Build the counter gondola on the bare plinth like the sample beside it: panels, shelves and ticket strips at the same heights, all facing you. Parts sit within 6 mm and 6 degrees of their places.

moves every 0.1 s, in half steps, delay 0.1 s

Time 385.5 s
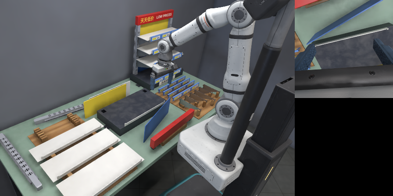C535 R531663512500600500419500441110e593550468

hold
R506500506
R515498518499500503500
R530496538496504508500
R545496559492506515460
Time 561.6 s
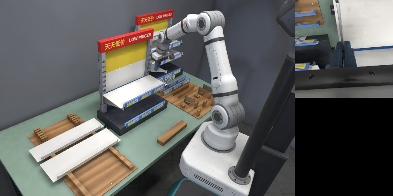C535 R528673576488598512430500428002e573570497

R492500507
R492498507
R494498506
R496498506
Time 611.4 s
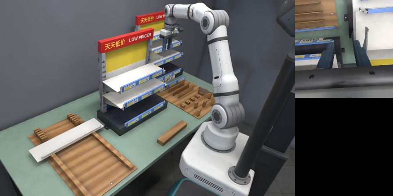C535 R547640584499600501430500428035e581568497

R606568544506498504500
R602582539506500504500
R596590535506500504500
R594596534506500504500
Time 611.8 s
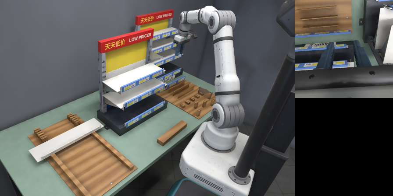C535 R568654592496600504431500428035e589570503

R591598530506500504500
R591600526506500504500
R591600524505500503500
R592600524505500503500
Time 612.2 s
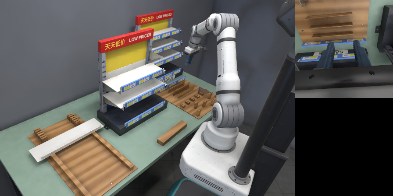C535 R587675598492599507431500428035e597576511

R592598524506502504500
R594596523506502504500
R596594522
R596592522503500503500
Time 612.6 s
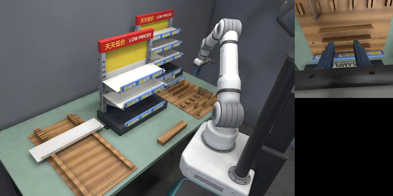C535 R606694602489599510430500428035e607585520

R591588518
R581576515
R560556509502500499500
R541538507
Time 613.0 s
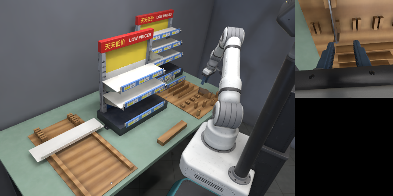C535 R623711605488599511431500428035e617596527

R520518502
R506506500
hold
hold
